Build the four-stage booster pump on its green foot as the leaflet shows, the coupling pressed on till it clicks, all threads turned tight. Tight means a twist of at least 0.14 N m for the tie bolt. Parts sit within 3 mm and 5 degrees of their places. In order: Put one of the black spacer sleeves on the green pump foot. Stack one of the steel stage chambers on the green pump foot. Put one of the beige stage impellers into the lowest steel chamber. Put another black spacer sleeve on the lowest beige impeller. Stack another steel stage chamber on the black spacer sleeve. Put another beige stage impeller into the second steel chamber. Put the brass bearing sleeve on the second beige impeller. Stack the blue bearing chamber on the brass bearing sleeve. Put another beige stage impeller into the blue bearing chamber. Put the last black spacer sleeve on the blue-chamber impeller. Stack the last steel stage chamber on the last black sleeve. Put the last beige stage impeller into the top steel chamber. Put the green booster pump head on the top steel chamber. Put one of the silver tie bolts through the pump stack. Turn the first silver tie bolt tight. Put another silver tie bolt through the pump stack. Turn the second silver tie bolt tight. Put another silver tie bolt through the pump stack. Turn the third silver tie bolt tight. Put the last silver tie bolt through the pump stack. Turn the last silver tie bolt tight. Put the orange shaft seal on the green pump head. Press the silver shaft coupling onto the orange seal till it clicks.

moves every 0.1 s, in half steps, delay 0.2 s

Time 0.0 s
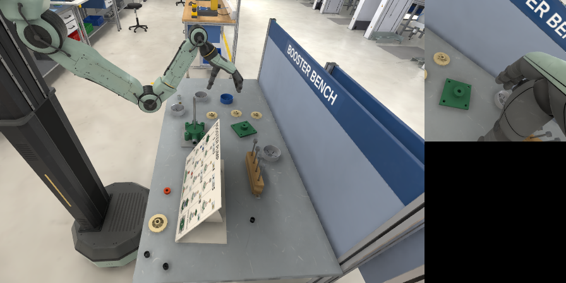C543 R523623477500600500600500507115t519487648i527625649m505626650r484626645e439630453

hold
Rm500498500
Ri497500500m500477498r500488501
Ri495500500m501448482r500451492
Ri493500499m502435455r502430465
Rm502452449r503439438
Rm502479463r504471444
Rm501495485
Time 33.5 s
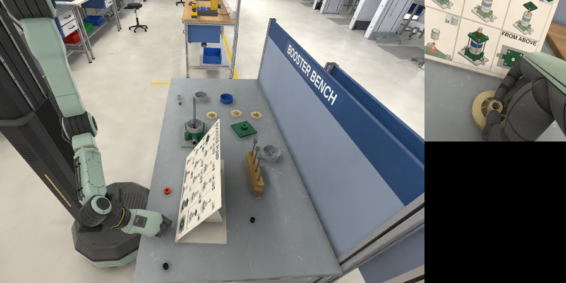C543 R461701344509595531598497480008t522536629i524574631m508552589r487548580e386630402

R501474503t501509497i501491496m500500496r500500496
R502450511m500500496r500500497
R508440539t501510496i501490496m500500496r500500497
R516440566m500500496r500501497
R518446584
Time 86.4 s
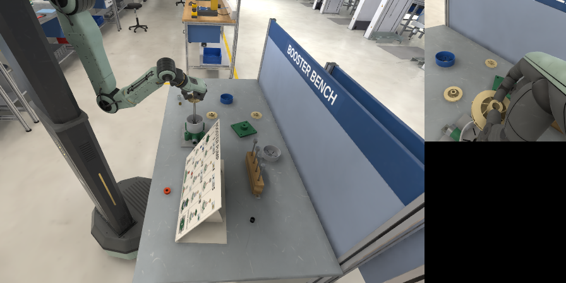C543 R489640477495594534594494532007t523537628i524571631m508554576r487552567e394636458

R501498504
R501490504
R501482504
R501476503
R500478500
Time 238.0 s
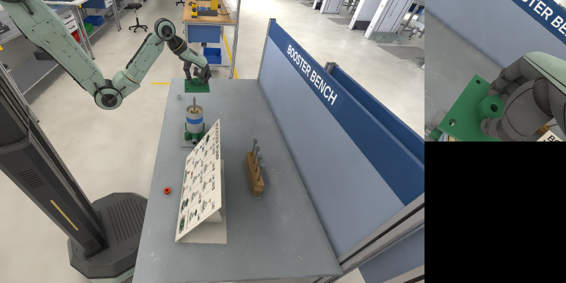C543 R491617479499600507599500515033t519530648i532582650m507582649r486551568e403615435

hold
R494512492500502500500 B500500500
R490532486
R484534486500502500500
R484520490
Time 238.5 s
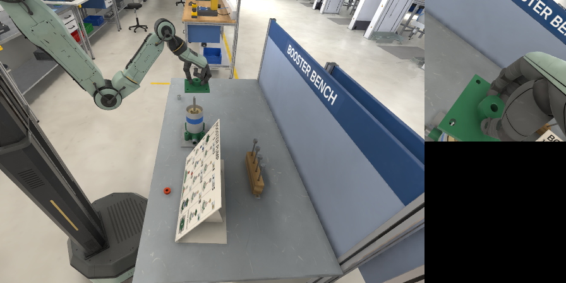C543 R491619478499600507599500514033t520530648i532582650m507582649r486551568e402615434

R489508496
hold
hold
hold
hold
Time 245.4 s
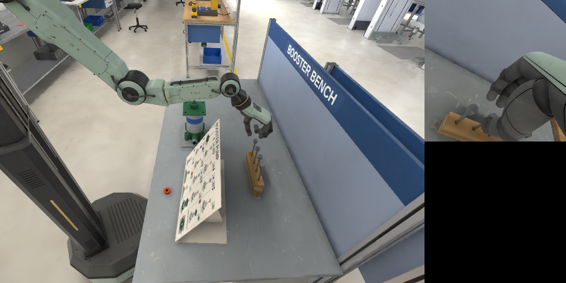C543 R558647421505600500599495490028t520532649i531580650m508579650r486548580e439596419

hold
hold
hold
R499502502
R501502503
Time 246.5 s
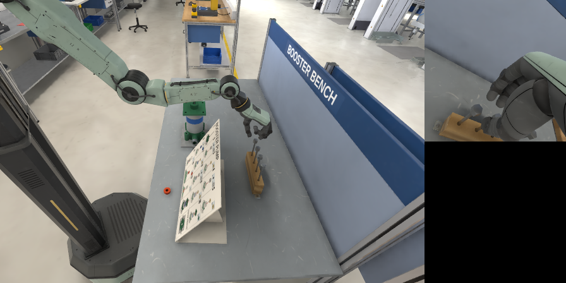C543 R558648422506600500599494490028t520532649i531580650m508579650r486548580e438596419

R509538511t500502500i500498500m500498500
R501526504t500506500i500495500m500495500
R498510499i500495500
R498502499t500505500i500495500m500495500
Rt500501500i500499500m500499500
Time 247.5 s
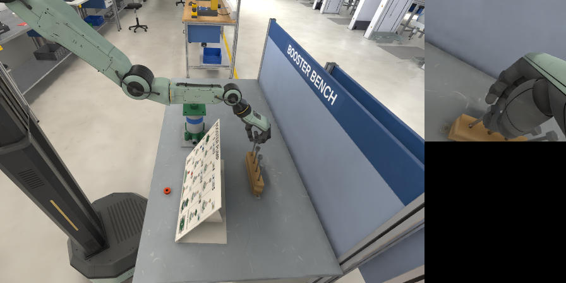C543 R561659426505600499599495488014t520540648i531573650m508573650r486548579e442593421

Rt500510497m500492497r500500497
Rt500508498i500498499m499493497r500500497
Rr500501497
R500488500r500501497
R500464500r500501497
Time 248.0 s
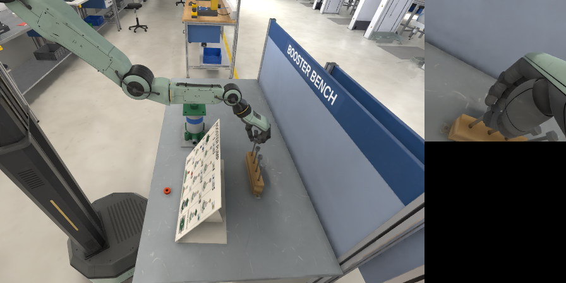C543 R561659426505600499599495488010t520542648i530569649m508573650r487549573e443592421

R500440500
R498422499t499509497r500501498
R495412503500500500500t500511496i499497499m500493497
R494410506500498500500t500513496m500492497r500502499
R475422519500492500500i499496499m500491497r500501499
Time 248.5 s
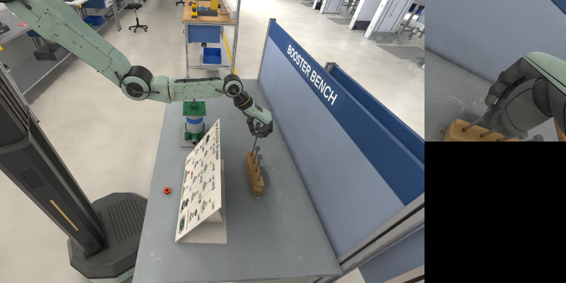C543 R561647426505600499599495488010t520542648i530569649m507573650r486550569e442593421

R447442537500482500500m500491496
R426458551499476502500
R418462557499474502500
R418464557501472503500
R420468555501472503500
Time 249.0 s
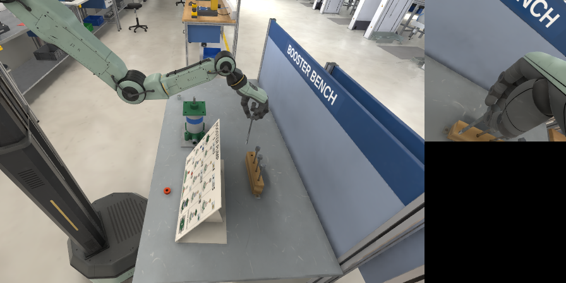C543 R551629433506600500600494499010t520542648i530568649m508573650r486551567e435599423

R420468555501472503500
R419466557501472503500
R419466557499474502500
R419466559499472502500
R419466557501472503500
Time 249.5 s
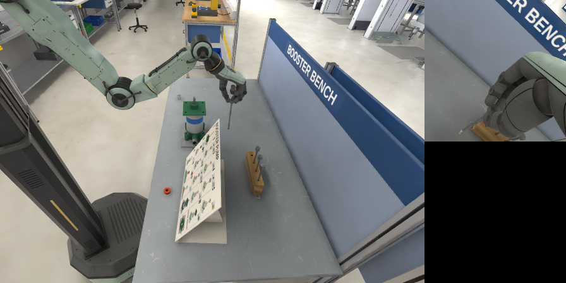C543 R528619448506600501597494524010t520542648i530568649m508573650r486551567e423607425

R419466557501472503500
R420468555501474504500
R420472555501474504500
R431484548501480503500
R453502533501488503500
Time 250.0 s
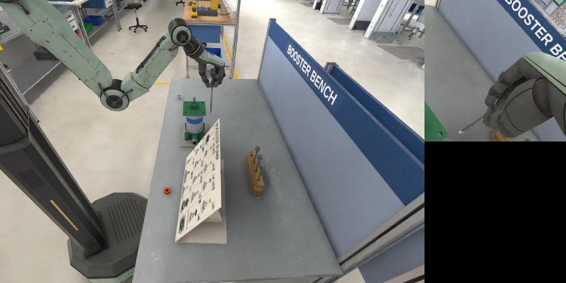C543 R506610462506600502588494547010t520542648i530568649m508573650r486551567e415611428

R477510518
Rt499513496
R500502500
hold
hold
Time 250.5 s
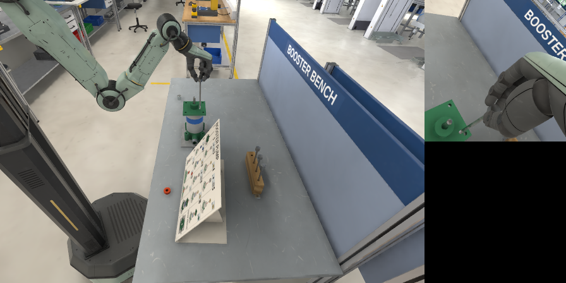C543 R495609470504600503583495556010t520542648i530568649m508573650r486551567e410613429

hold
R508500496
R516504491
R518504489
R516504491
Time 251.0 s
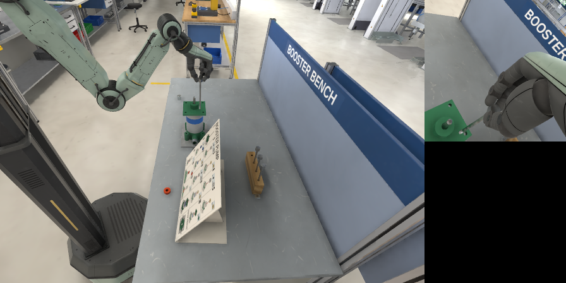C543 R495609470504600503583495556010t520542648i530568649m508573650r486551567e411612429

R508504494
R501506498
R497508501
R499510502
R500510500
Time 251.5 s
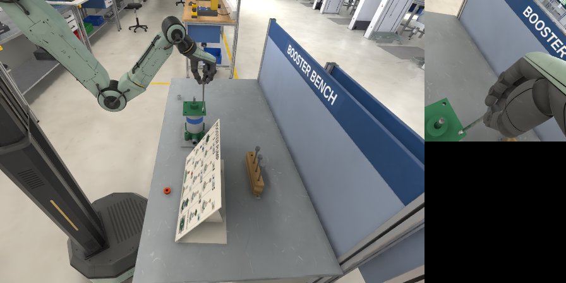C543 R498611468504600503583495556010t520542648i530568649m508573650r486551567e412612429

R500508500
hold
hold
hold
R501512498
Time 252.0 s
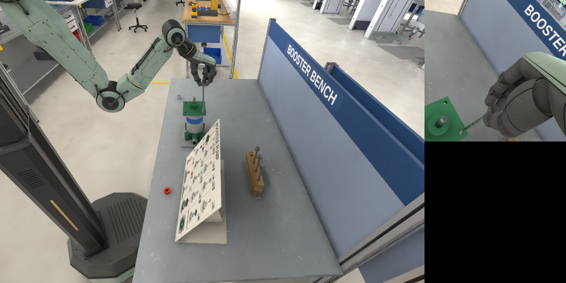C543 R498613468504600503583495556010t520542648i530568649m508573650r486551567e411613428

R499526497
R499538497
R499546497501500498500
R498556499
R500560500
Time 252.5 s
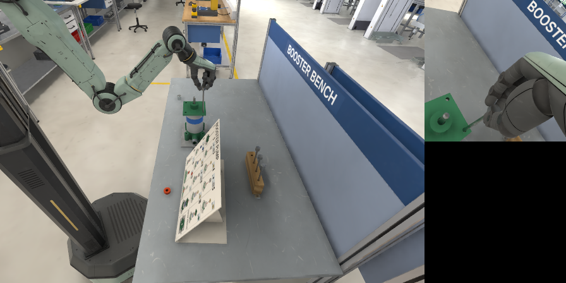C543 R498619467504600503583495556010t520542648i530568649m508573650r486551567e408614427

R500560500
R499560497
R499556497
R498552499
R500540500
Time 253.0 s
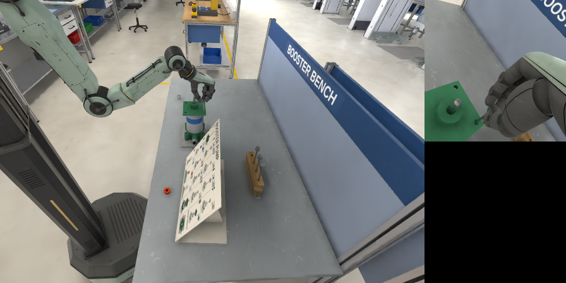C543 R498636467504600503583495556010t520542648i530568649m508573650r486551567e399617425

R500530500
R500522500
R500518500
R500514500
R500510500
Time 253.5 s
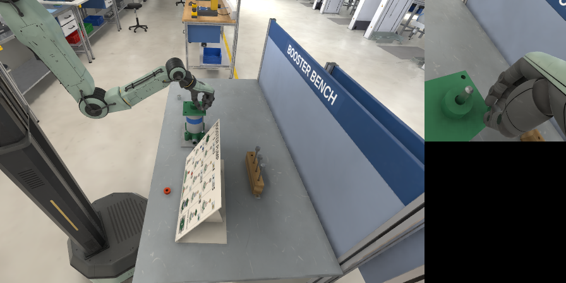C543 R498646467504600503583495556010t520542648i530568649m508573650r486551567e395618424

R498510499
R498508499t498512496m500490496
hold
hold
R499502502499500502500t499509497i500498499m499492497
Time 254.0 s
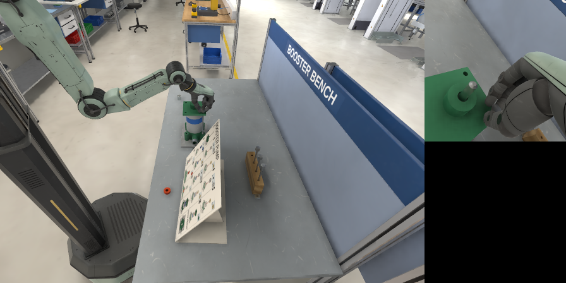C543 R498648467505600503583494556009t520542648i530568649m508573650r486551567e394618424

R499502502499500504500t500503499i500499500m500497499
R499502502499500504500t501500500i500501500m500501500
R501502503497500503500t500499500
R501502503496500505500i500501500m500501500
R501500503496500505500t500499500i500502500
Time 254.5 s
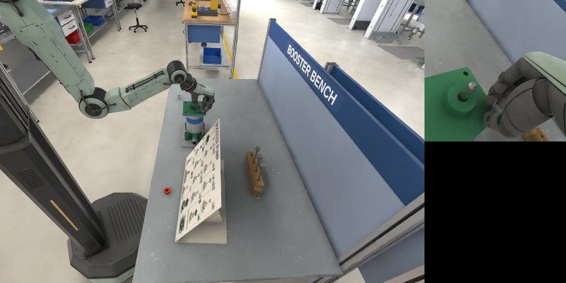C543 R498648467503600502583496556011t520541648i530568649m508575650r486551567e395618424

Rt500497500i500504500m500503500
Rt500494500i500507501m500505500r500499503
Rt500494500i500507501r500497507
Rm500501500r500497509
R503498503i500503501r500498508
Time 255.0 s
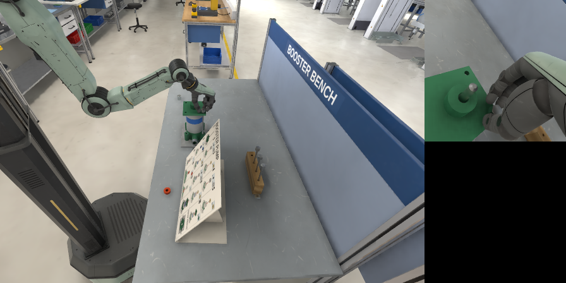C543 R498649467500600500583500556018t520538648i530573649m508578650r487551568e397618425

R511498516r500500505
R520496528r500500503
R526496528
R531498521t500503500r500500501
R534498505t498506500
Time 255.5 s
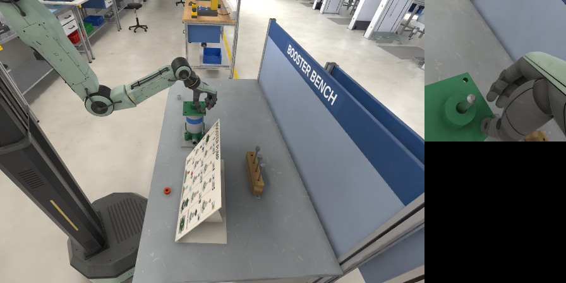C543 R501648471500600500583500556030t520529649i530578650m508579650r487548579e400617426

R534500488
R525500470t494505500
R508502463t493500500
R489502465t494497500
R472502476t496494500
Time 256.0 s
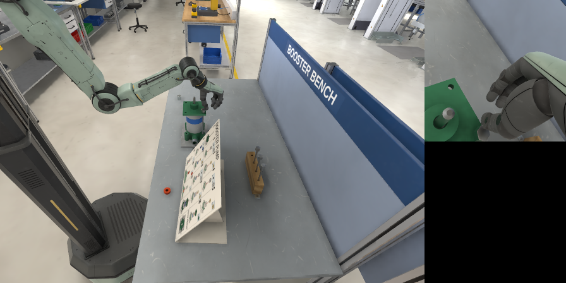C543 R508648470500600500583500556020t521540648i530578650m508579650r487548580e406614428

R464502494t499493501
R466500512t501495501
R478502526t504495501
R493502533t506498500
R512500534t507502500
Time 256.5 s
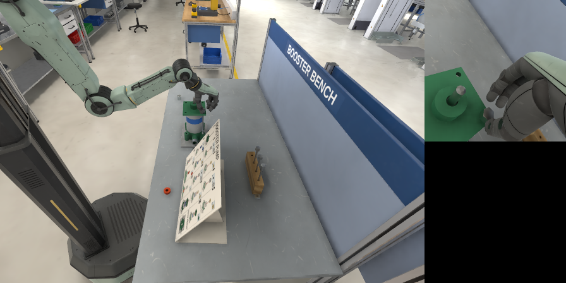C543 R502648467500600500583500556028t513531649i530578650m508579650r487548580e400617425

R527500526t506506499
R535500508t504510499
R535500489t500512498
R526498473t496510498
R508500463t493504499
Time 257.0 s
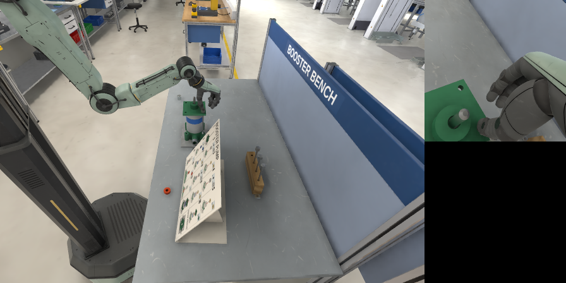C543 R506648473500600500583500556029t526531649i530578650m508579650r487548580e404615428

R489502465t493499500
R473502474t495495501
R466502495t497492502
R466502512t500490503
R477504526t504490503
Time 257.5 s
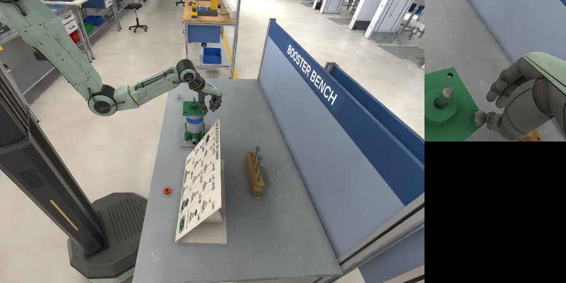C543 R506648466500600500583500556017t517543646i530578650m508579650r487548580e403616426

R490504537t508494502
R509502537t510500501
R525500527500500500500t508505500
R535500508t504508499
R535500489t501509499
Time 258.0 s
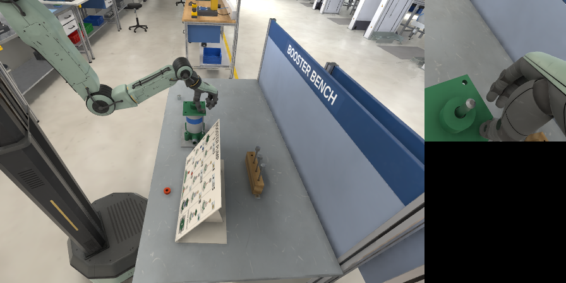C543 R502649473500600500583500556035t520525650i530578650m508579650r487548580e401616427

R524498472t497508498
R508500463t493504499
R489502465t491499500
R473504474t492494501
R465504490t495491502
